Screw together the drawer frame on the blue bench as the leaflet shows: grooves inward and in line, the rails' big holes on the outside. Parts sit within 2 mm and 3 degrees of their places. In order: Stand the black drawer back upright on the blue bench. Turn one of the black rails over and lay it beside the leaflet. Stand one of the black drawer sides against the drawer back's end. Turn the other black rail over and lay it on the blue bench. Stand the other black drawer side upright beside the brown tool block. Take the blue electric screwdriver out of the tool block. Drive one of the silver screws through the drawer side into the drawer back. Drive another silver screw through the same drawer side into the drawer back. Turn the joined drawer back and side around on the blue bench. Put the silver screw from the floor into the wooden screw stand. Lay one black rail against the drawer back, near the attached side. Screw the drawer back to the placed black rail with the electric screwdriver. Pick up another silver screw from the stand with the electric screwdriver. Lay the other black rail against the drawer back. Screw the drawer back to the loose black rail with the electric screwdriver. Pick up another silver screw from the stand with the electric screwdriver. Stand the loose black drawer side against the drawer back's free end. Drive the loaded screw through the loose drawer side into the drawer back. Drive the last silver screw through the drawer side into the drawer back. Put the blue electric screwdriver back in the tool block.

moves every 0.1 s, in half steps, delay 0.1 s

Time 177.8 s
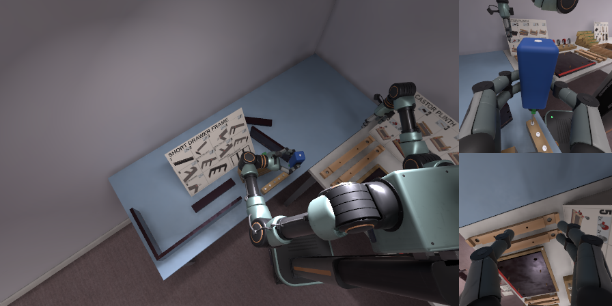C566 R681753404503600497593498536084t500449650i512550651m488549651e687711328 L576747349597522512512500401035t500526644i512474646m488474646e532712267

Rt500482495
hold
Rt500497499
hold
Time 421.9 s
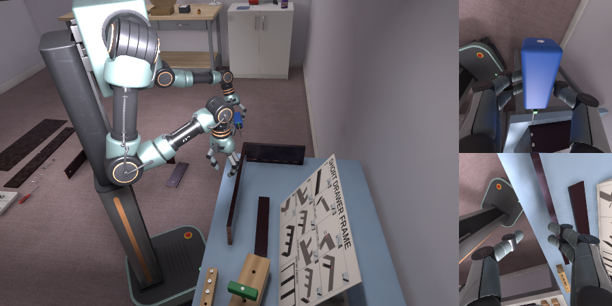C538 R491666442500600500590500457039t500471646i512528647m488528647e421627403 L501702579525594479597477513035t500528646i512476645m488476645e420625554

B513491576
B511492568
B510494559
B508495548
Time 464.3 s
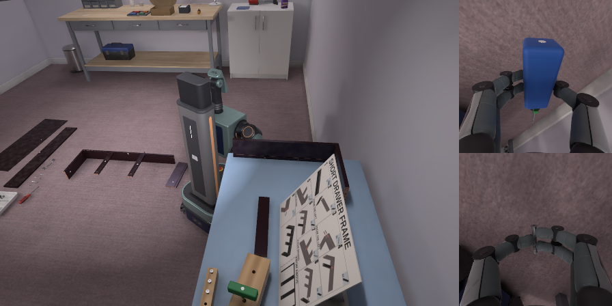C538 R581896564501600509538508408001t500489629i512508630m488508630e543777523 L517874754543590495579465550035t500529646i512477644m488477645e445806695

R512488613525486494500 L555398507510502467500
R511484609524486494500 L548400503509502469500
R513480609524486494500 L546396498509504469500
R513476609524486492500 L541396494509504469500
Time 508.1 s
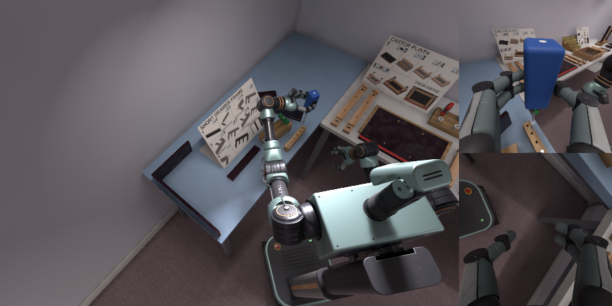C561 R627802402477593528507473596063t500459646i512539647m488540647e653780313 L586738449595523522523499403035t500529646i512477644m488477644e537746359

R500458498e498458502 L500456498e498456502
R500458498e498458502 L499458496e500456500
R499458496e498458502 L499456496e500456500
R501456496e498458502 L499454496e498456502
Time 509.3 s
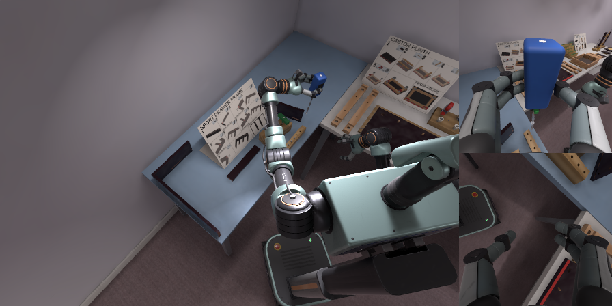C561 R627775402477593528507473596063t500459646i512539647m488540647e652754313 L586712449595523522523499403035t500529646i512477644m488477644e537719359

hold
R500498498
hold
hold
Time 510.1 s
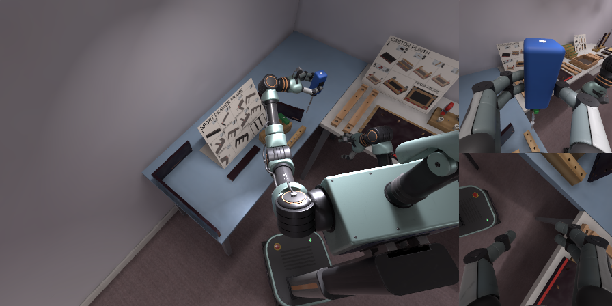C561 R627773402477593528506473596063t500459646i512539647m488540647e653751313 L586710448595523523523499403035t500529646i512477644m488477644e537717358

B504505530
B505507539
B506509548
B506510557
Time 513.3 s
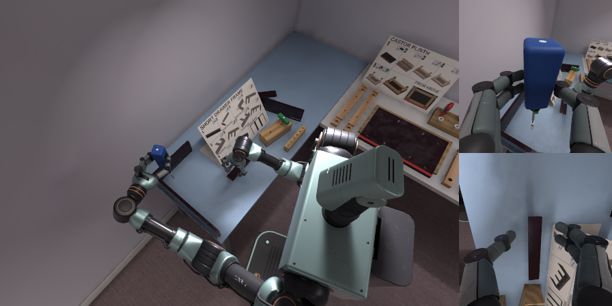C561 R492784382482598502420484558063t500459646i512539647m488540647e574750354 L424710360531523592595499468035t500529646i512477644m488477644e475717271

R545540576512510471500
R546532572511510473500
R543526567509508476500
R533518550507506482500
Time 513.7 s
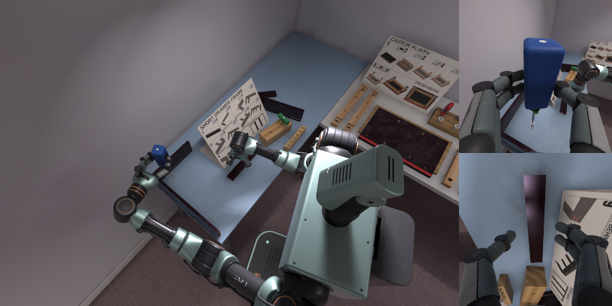C561 R501793398504599510422496562063t500459646i512539647m488540647e574748364 L424710360531523592595499468035t500529646i512477644m488477644e475717271

R521510532506504489500
R511502514
hold
hold
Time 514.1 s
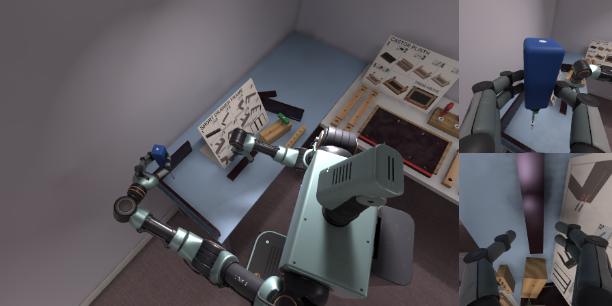C561 R505795405511599513423500564063t500459646i512539647m488540647e573747369 L424710360531523592595499468035t500529646i512477644m488477644e475717271

hold
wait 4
R503498495
hold
hold
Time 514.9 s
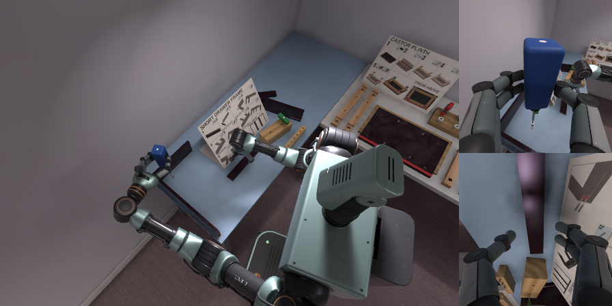C561 R505795405511599513423500564063t500459646i512539647m488540647e573747369 L424710360531523592595499468035t500529646i512477644m488477644e475717271

hold
R502506498
R502518498500502500500
R504536497
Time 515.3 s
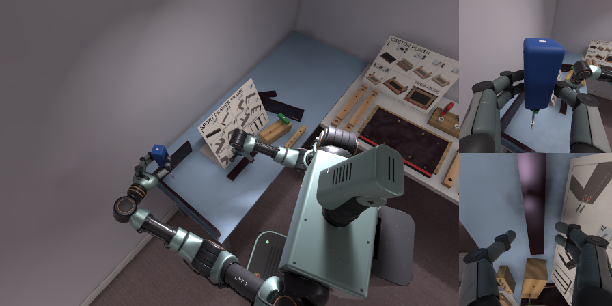C561 R505797404511599513423500564063t500459646i512539647m488540647e573747369 L424710360531523592595499468035t500529646i512477644m488477644e475717271

R504546497
R504548497
R504544497
R502530498
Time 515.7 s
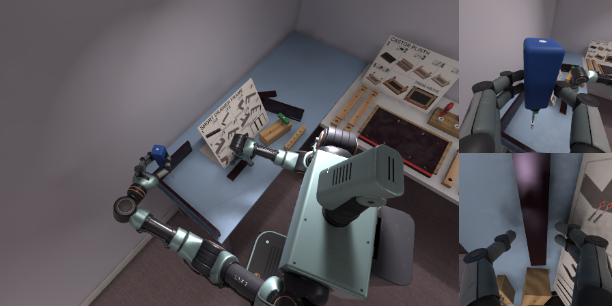C561 R506806404511599513424500565063t500459646i512539647m488540647e573748367 L424710360531523592595499468035t500529646i512477644m488477644e475717271

R502518498
hold
R502500498
hold
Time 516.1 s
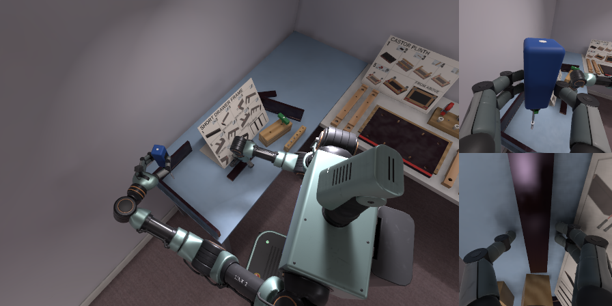C561 R506810404511599513424500565063t500459646i512539647m488540647e572748365 L424710360531523592595499468035t500529646i512477644m488477644e475717271

hold
Ri500501500
Rt500504500i500496500m500496500
Rt500505500i500495500m500495500
Rt500505500m500495500
Rt500505500i500495500m500495500
Rt500505500i500495500m500495500
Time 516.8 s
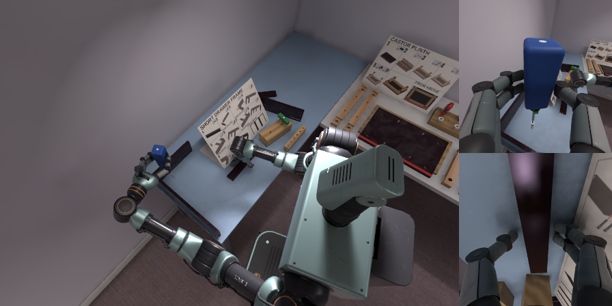C561 R505810404511599513424500565056t500463646i512536647m488536647e573748365 L424710360531523592595499468035t500529646i512477644m488477644e475717271

Rt500505500i500495500m500495500
Rt500505500i500495500m500495500
Rt500505500i500495500m500494500
Rt500505500i500495500m500494500
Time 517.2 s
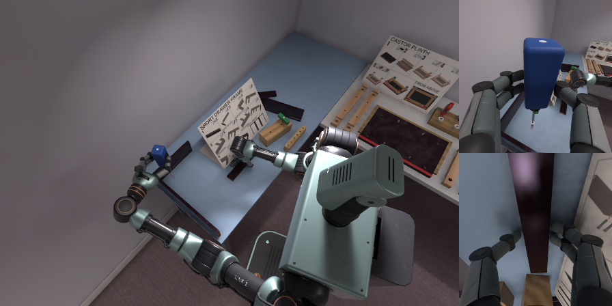C561 R506810404511599513424500565045t500468646i512532647m488531647e573748365 L424710360531523592595499468035t500529646i512477644m488477644e475717271

Rt500505500i500495500m500494500
Rt500501500i500495500m500499500
Rt500501500i500499500m500498500
Rt500517495i500488497m500487496
Rt500532486i500477492m500475491
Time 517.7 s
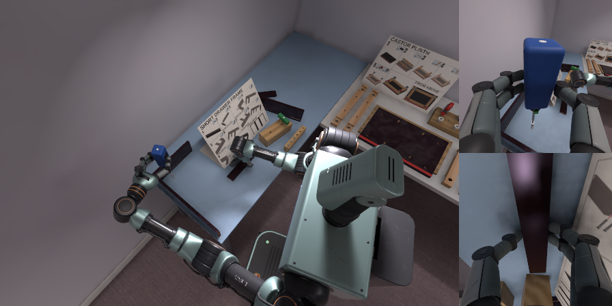C561 R506810404511599513424500565039t500471646i512528647m488528647e573748365 L424710360531523592595499468035t500529646i512477644m488477644e475717271

Rt500542477i500468487m500466485
Rt500540478
Ri500467487m500466486
Rm500465485
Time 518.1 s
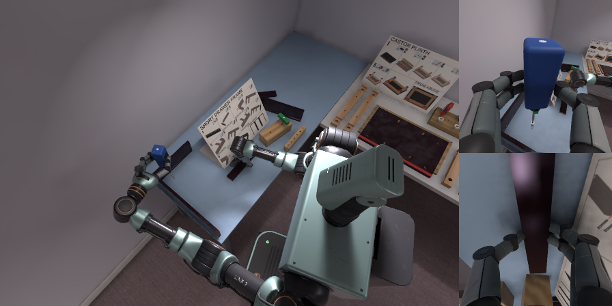C561 R506810404511599513424500565035t500475645i512527646m488527647e573748365 L424710360531523592595499468035t500529646i512477644m488477644e475717271

hold
R502496500
R502488500 L499500496498496498500
R502474498 L492506493495492495500
R497454496500498502500 L484514491490486490500
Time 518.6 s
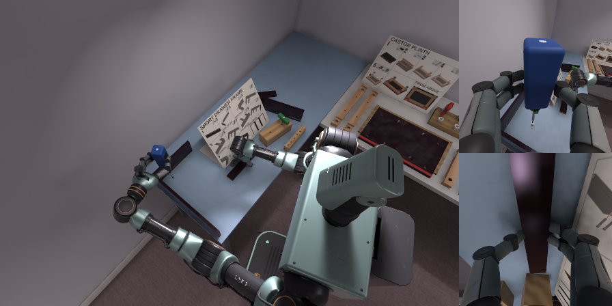C561 R506809404511599513424500565035t500475645i512527646m488527647e573748366 L424710360530524592595498470035t500529646i512477644m488477644e475717271

R489436494501494506500 L475518489485480489500
R473420489503484514500 L467524487482472483500
R461414482504474520500 L462530483479464480500
R454408477505466525500 L455534479479460478500
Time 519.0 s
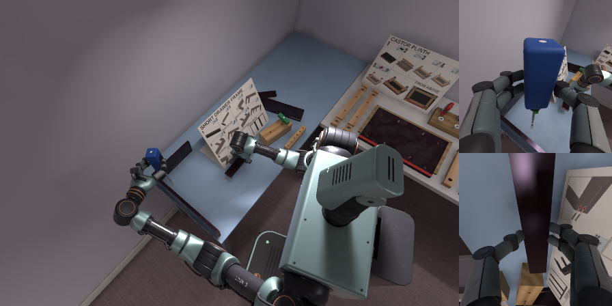C561 R501796403504599515419494559035t500475645i512527646m488527647e574747367 L417716358518531593598485486035t500529646i512477644m488477644e476718269

R451404471508462527500 L452532475479458480500
R453402469510460529500 L449528470483456479500
R458400466510460530500 L448526468486454481500
R466400464512462530500 L449522464488452482500
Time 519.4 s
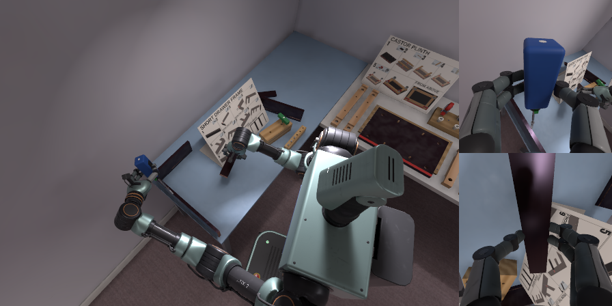C561 R491776398480596518409475534035t500475645i512527646m488527647e574748366 L406723353495543590594470519035t500529646i512477644m488477644e478721268

R470398465514462528500 L451518461490452484500
R465404469516464527500 L452514457495452485500
R455406473518464529500 L447510454497450486500
R443412479520466528500 L449508451499450488500
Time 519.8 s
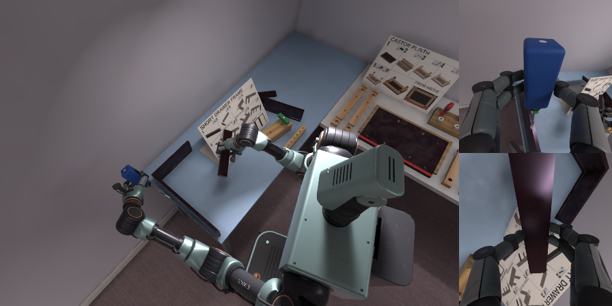C561 R483756391456588519411454506035t500475645i512527646m488527647e574748364 L395728345471550582577462551035t500529646i512477644m488477644e480724266

R436416485522468528500 L453502451504450489500
R432416490524470528500 L456498448506452491500
R437414491524470528500 L461494449507454494500
R439408490527472529500 L466490454507460496500
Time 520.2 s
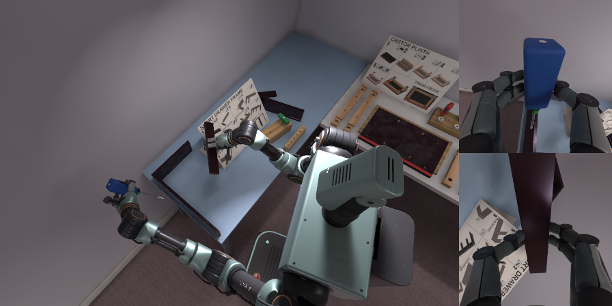C561 R468738388435574520424439477035t500475645i512527646m488527647e565748361 L383729335448551568552455573035t500529646i512477644m488477644e482727264

R445408491529474529500 L476492464507468496500
R451408490528478527500 L484492473506478499500
R459414488528480525500 L492492479504486501500
R472434492520486518500 L498494488
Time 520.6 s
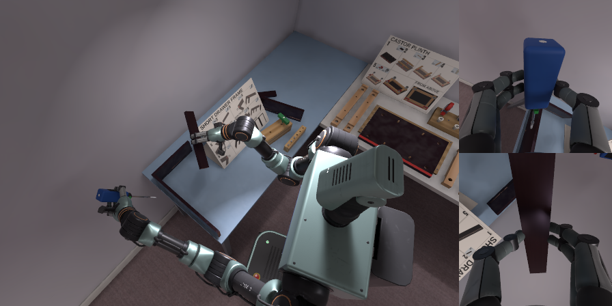C561 R456719387419556519443433453035t500475645i512527646m488527647e554747359 L378728328436549559535451580035t500529646i512477644m488477644e483729264

R482454493515490513500 L501494496500496500500
R493476497 L504496499
L504496501500500500500
L504496499
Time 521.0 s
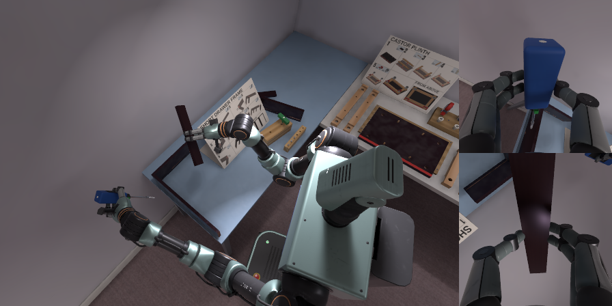C561 R452711386414547519451434443035t500475645i512527646m488527647e549746357 L377728327434549557533451580035t500529646i512477644m488477644e484729264

hold
hold
hold
R504500497 L504498497
R504510497e498512498 L504508497e496510501
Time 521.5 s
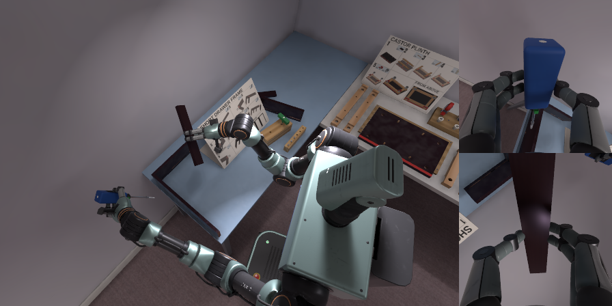C561 R452711386414547519451434443035t500475645i512527646m488527647e549746358 L377728327434549557534451580035t500529646i512477644m488477644e484729264

R504524499e498526498 L504522497e496524501
R502536500e498538500 L504536499e498536500
R502546500e504544497 L504546499e500542500
R502550498e507546496 L504550499e500544498
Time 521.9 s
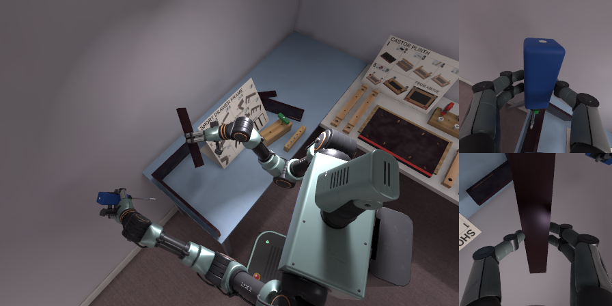C561 R452716386414547519451434443035t500475645i512527646m488527647e550750357 L377733327434549557534451580035t500529646i512477644m488477644e484734263

R504546497e504544497 L504544497e498542498
R504536497e496540501 L504534497e496538501
R504534499e496540501 L504534497e496538501
R504536499t500538480i500467486e498540500 L504536499e496538501
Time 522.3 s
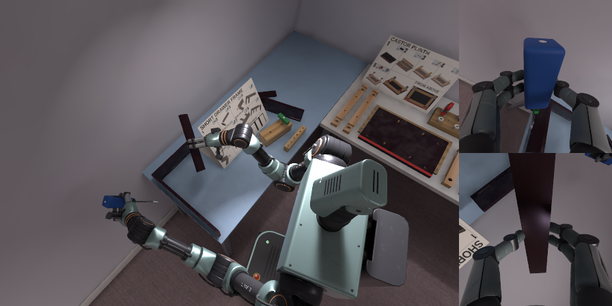C561 R452727386414547519451434443035t500475645i512527646m488527647e551759357 L377743327434549557534451580035t500529646i512477644m488477644e484743263

R504536499e496540501 L504534499e496538501
R504540499e498542500 L504538499e496540501
R502538500e496542501 L504538497e496540501
R502538498e498540500 L502538498e496538501
